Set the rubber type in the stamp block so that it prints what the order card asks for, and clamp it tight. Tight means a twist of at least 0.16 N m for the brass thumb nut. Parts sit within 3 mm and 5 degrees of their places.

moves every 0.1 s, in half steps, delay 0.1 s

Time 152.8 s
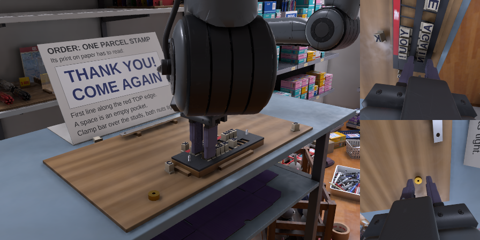C520 R523577506500600500432500574028e589519449 L512581419500600500569500427028e511515331

L521488594500442500500
L528492617500426500500
L532498628500420500500
L531504624500420500500
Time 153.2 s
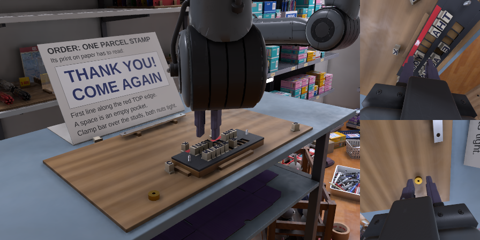C520 R523577506500600500432500574028e589519449 L516578438500600500592500462028e511519348

L523510600500434500500
L517512570500454500500
R500500498 L510508534502476500500
L502502509502494500500
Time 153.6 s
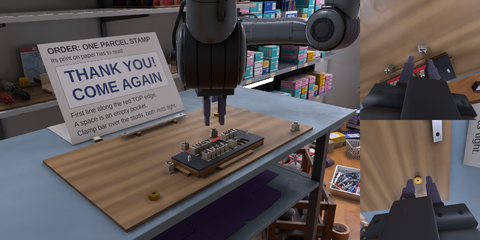C520 R523577506500600500432500574028e589519449 L522580460500600499599500511028e511518371

hold
hold
L500524500500496500500
L500544498500492500500
